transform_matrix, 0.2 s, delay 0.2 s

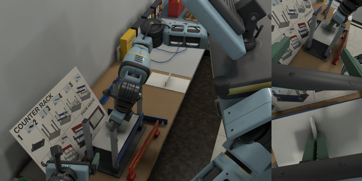R 492 -14 119, 29 -7 -95, -24 -97 0, 4. L 551 266 264, 5 -91 -40, -100 -5 -1, 110. Base. Camera 294 826 986, 10 -78 -62, -99 -13 -1
right matrix: 0.924 -0.244 0.293 0.492 -0.233 -0.970 -0.073 -0.014 0.302 -0.001 -0.953 0.119; gripper: 0.004
left matrix: 0.014 -0.999 0.050 0.551 -0.404 -0.051 -0.913 0.266 0.915 -0.007 -0.404 0.264; gripper: 0.110
base: 0.000 0.000 0.000

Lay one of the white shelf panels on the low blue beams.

right matrix: 0.922 -0.251 0.295 0.492 -0.240 -0.968 -0.075 -0.015 0.305 -0.002 -0.952 0.094; gripper: 0.000
